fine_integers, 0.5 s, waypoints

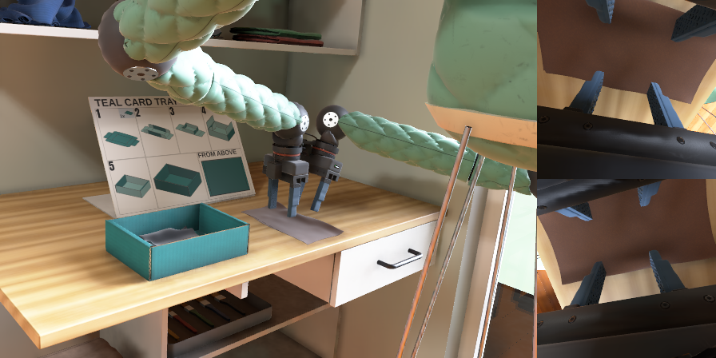R 640 -348 847, 6 34 -94, 99 -17 0, 60. L 653 -273 845, 0 0 -100, -99 17 0, 60. Base. Camera -83 670 1221, 62 -74 -25, -75 -65 7
64000,-34822,84724,-22086,-18622,-3897,6039,65329,-27271,84492,-20248,23985,27,6027,0,0,0

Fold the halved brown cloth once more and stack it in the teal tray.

64149,-34701,81671,-22077,-18765,-3853,6039,65407,-27180,81366,-20354,23950,-59,6027,-1,-3,-1
